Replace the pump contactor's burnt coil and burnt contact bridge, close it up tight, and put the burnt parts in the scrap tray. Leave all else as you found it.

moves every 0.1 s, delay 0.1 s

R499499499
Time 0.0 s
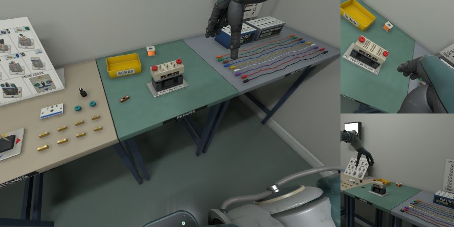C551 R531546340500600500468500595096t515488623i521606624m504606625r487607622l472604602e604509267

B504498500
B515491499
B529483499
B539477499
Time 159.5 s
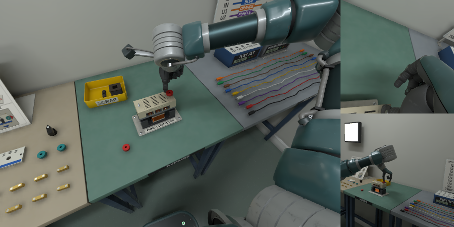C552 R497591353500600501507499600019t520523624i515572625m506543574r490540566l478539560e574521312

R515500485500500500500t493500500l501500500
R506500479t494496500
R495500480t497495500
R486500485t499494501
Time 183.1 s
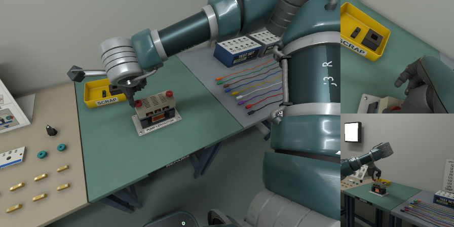C551 R466591337500600500480500598026t518517625i515572625m506543574r490540566l479539560e552517318

R519500505t495508499
R520500495t493503500
R515500486t493499500
R506501481t495496501
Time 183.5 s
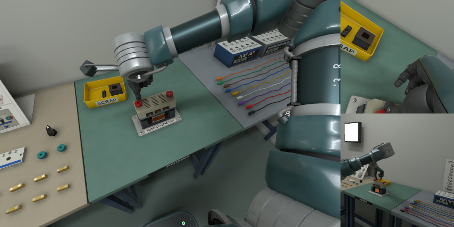C552 R472591339500600500480500598015t516528623i515572625m506543574r490540566l479539560e557517316

R495500481t498495501
R486500485t501496500
R481500493t505496500
R480499501
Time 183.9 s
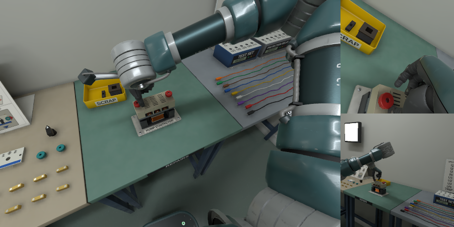C551 R470591332500600500480500598021t508521624i515572625m506543574r490540566l479539560e553516317

R484499511t509502501
R492500518t508506500
R504500519t505508500
R513500514t501507499
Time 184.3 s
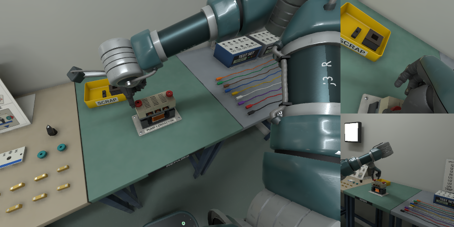C551 R466591336500600500480500598025t518517625i515572625m506543574r490540566l479539560e551517318

R518499504t497504499
R519500495t494501500e518499495
R514500487t492497501
R506501480t493493501
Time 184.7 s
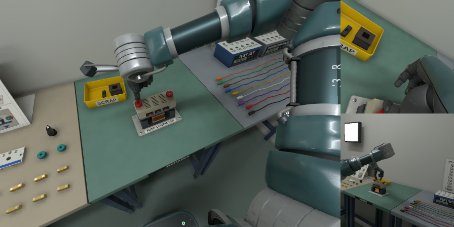C552 R472591339499600500480500598014t520529623i515572625m506543574r490540566l479539560e557517316

R496501479t495491501
R486501483t499490502
R480500492t501491502
R479500501t505495501
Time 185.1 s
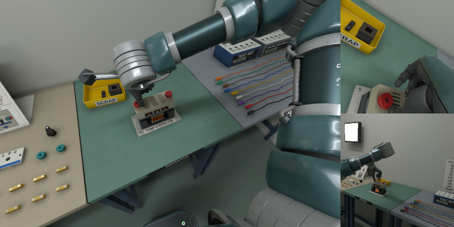C551 R471591333500600500480500598020t509523624i515572625m506543574r490540566l479539560e555516316

R485500511t507500500
R493500517t507504500
R504499518t505508500
R512500514t501511499
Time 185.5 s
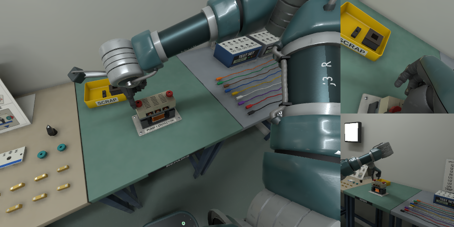C551 R466591336500600500480500598031t516512625i515572625m506543574r490540566l479539560e551517318

R518500506t497511499
R521500498t492510499
R517501488e514497495
R508501480t488497500
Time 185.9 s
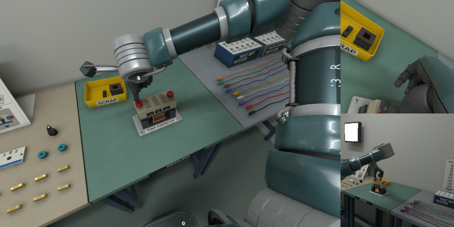C552 R472591339499600500481500598014t523529623i515572625m506543574r490540566l479539560e558518317

R496501479t491493501
R487501481t495490501
R489501486t500491501
R495501489t504493501
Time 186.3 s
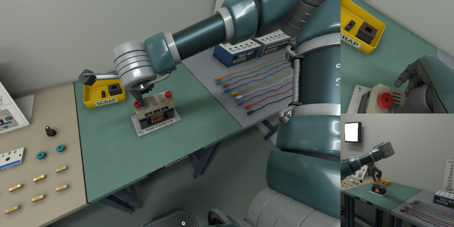C551 R471592333500600500480499598017t508526623i515572625m506543574r490540566l479539560e555516316

R499500493t506496501
Rt504500500
Rt503502500
hold
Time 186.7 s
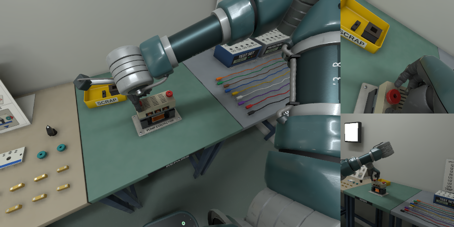C551 R471592330500600500480500598023t514520624i515572625m506543574r490540566l479539560e554516317

Rt501502500
hold
hold
R498500499
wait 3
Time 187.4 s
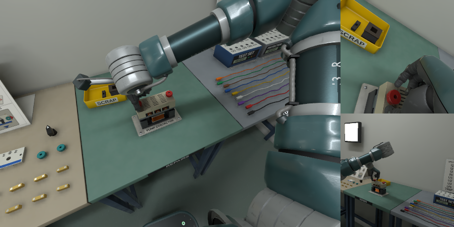C551 R470592330500600500480500598021t515522624i515572625m506543574r490540566l479539560e554516317

R491499504501499500500
R484498511
R485499516500499500500
R493499518
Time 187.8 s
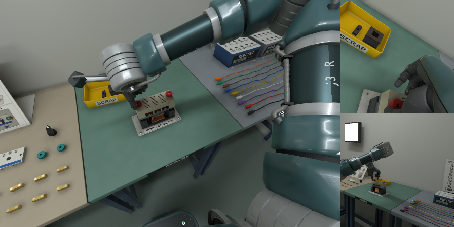C551 R466592334500600501479499598025t515518625i515572625m506543574r490540566l479539560e551516318

R504499517t500505500
R513500514t499506499
R519500505t496505499
R520500496t493502500
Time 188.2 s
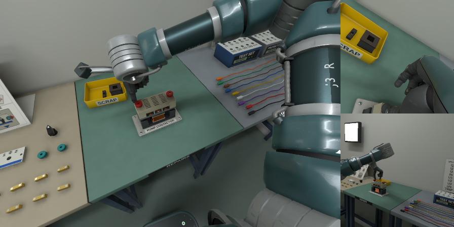C551 R468591340499600501479499598019t520524624i515572625m506543574r490540566l479539560e554518318

R515500486t493498500e512497495
R507501480t495495501
R496501480t498494501
R487501483t500493501
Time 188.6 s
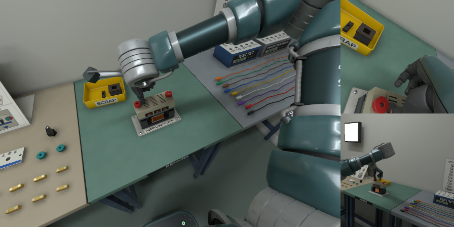C551 R472592334499600501479499598017t510526623i515572625m506543574r490540566l479539560e557517316

R481500492t503493501
R479500501t507496501
R484500511t508501501
R493500517t507506500
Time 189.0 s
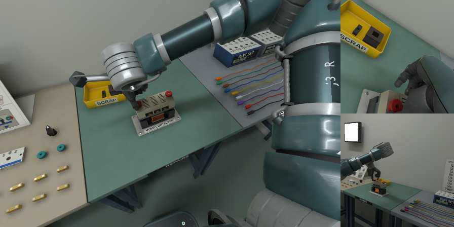C551 R466592333500600500478499598028t512514625i515572625m506543574r490540566l479539560e551516318

R504499518t504508500
R513499513t501507499
R518499505t498507499
R520500496t494504499
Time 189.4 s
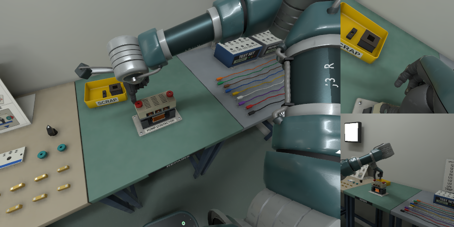C552 R469592340499600501479499598017t522526624i515572625m506543574r490540566l479539560e556518317

R519500485t492499500
R513501477t492494501e510496494
R498501475t495491502
R485500479t499494501
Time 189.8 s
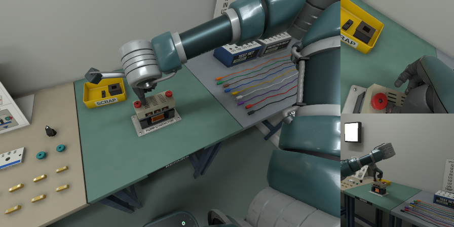C552 R474591334499600501479499598018t514525624i515572625m506543574r490540566l479539560e559517316

R485500488t501498500
hold
hold
Rt501500500
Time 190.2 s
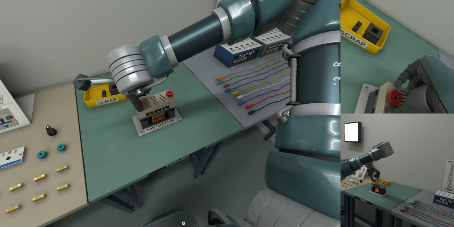C551 R471592330500600501479499598021t514522624i515572625m506543574r490540566l479539560e555515316

R500499498
hold
Rt500505500i500496500
R499498499500499499500
Ri500496500
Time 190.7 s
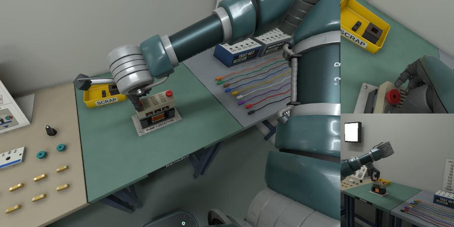C551 R471591330499600501479499598019t515523624i515572625m506543574r490540566l479539560e555515316

R499500498t500504500i500496500
Rt500499500i499496500
Ri499496500
Ri500496500
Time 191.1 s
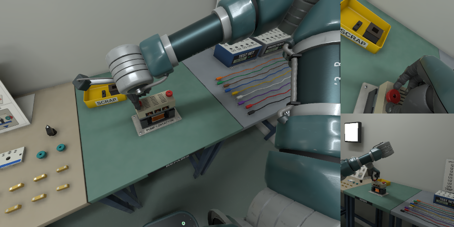C551 R471591330500600501478500598013t515526624i515566625m506543574r490540566l479539560e554515316

Ri500495500
Ri500495500
Rt501504499i501497499
Rt501511498i502490497m500500498r500500498l500500498
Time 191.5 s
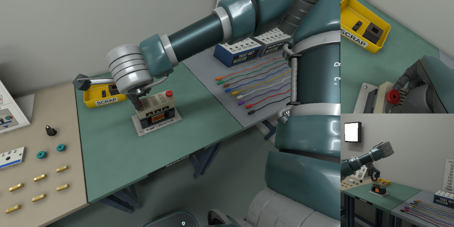C552 R471591330500600501478500598013t515525624i515563626m506543574r490540566l479539560e555515316

Rt502519495i503483493m500500497r500500497l501500497
Rt502521493i503479491m500500497r500500497
Rm500500497r500500497l501501497
Rt502521493i504478491m500500497r500500497
Ri504478492m500500497r500500497l500500498
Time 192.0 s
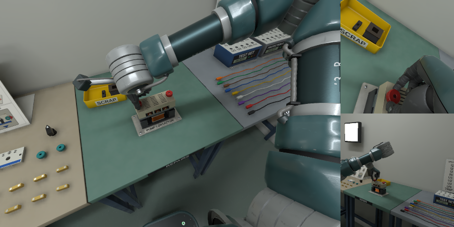C552 R471591330500600500478500598009t515529624i515562625m506544571r490540562l479539556e555515316

Rm500500497r500500497l500500498
hold
Rm500500497r500501497l500501498
hold
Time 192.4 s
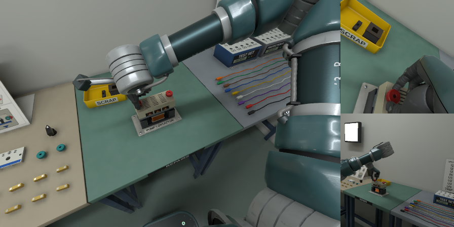C552 R471591330500600501478500598009t515529624i516562625m506544567r490540559l479540553e554515316

Rm500500497l500501498
hold
Rm500501498r500501499l500501499
hold
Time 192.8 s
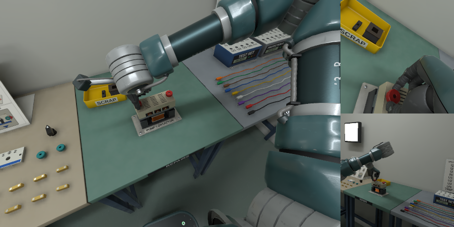C552 R471591330500600501478500598009t515529624i516562625m506544564r490541557l478541551e554515316

hold
hold
hold
hold
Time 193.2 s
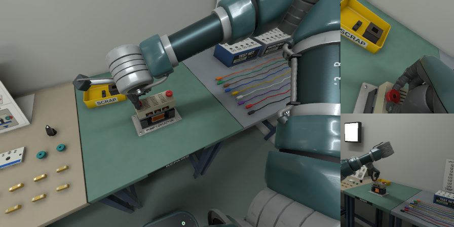C552 R471591330500600501478500598010t515529624i516562625m506545563r490542556l478542551e554515316

hold
R499499499500514500500
R499499499500528501500
R498500499500535500500
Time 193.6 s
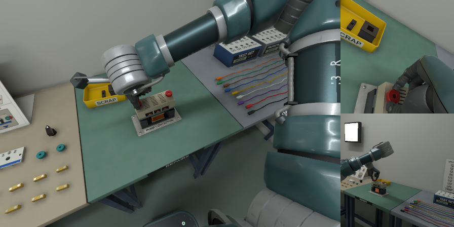C552 R470591330500600500491500600010t515529624i516562625m506545563r490542556l478542551e552515316

R499499499500537500500e464494501
R500499499500538500500
R500499499501537500500t506521493r499501499
R500499498500537500500
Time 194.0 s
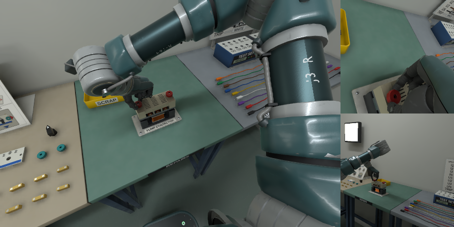C551 R471592330499600501549500587009t512529624i516562625m506545563r490542556l478542551e535513317

R499499498500538500500
R499499499500538500500
R499499498500537500500e480505500
R499499498500537500500t508521493
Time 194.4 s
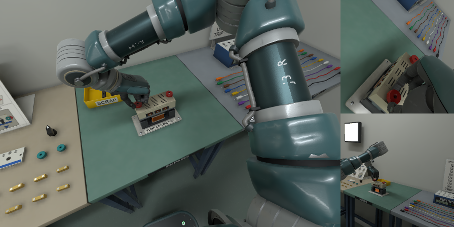C552 R471592330499600501583500555009t512529624i516562625m506545563r489543556l478542551e528515317

R499499498500537500500
R499499498499538500500
R499499498499536500500
R499499499500528501500
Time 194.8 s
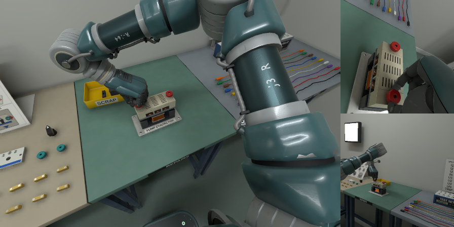C552 R471592330500600501600500499009t512529623i517562625m506545563r489543556l478542551e522519318

R499499498500518501500
R499499498500514501500t511521493i502479491
R499499498500497500500
hold
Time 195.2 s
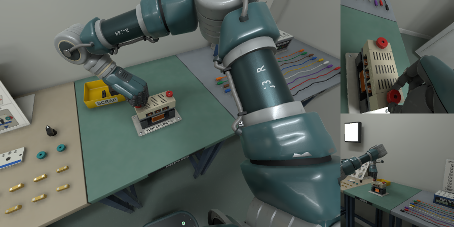C552 R471592329500600501599500484009t511529623i515562625m506545563r489543556l478542551e521520318

R499499498t512522493i503480492
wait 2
Rt507515496i502487496
R499497499t502503499i501497499
R499490499t500499500i500501500
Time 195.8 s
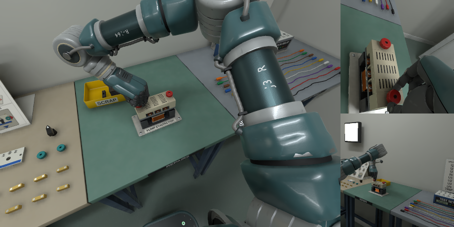C552 R471592330500600501599500488011t512528624i516563625m507545563r489543556l478542551e522519319

R499481498t500499500i499501500
R498470495t500498500i500501500e501482491
R498464491t501494500i500506500m500500502r500499502l500499501e498472484
R495462485500500500500t502489501i500512500m500499507r500498506l501498505e497473483
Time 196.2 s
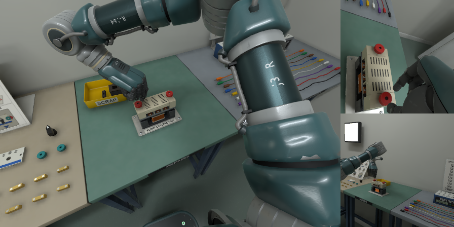C552 R471581328500600501599500488015t513525624i515566625m506545563r490542556l478542551e522512315

R493465480t502486501i500516500m500500506r500499504l500499504e497480486
R493473483m500500506r501498504l501498504e497486490
R495482487m500499505r500499505l501498503e496487490
R497491493m500499504l501499503e497492493
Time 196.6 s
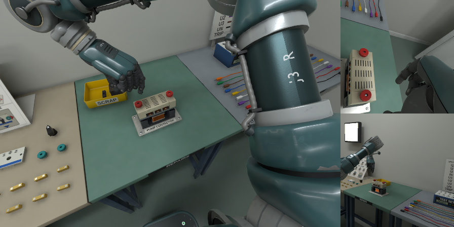C551 R469569322500600501599501488035t515512625i515581625m507544572r490540563l479539557e521504310

R499497496500499500500r500501503e498497497
Rm500500501l500500501
Rr500500501l500500501
hold
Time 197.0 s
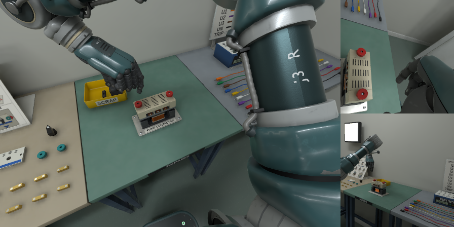C551 R469568321500600501599501489036t515511625i515581625m506543574r490540565l479539558e521503309

hold
hold
R499499499
hold
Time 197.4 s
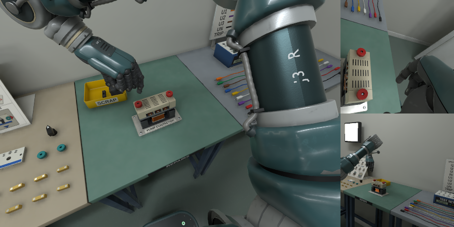C551 R469568321500600501599501489036t515511625i515581625m506543574r490540566l478539559e521503309

hold
hold
hold
hold
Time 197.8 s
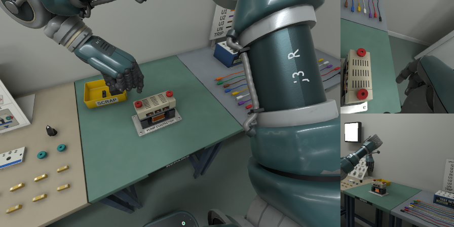C551 R468568321499600501599501489036t515511625i515581625m506543574r490540566l478539559e521503309

done
